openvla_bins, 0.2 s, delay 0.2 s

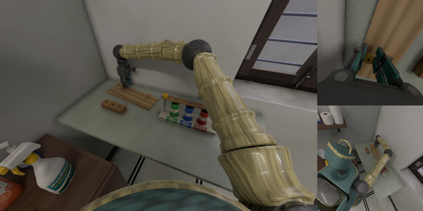R -232 -156 916, 0 72 69, -43 62 -65, 26. Base. Head -13 44. Camera 1464, 0 -72 -69

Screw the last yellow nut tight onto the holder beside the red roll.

153 128 105 128 102 104 46 128 128 128 128 128
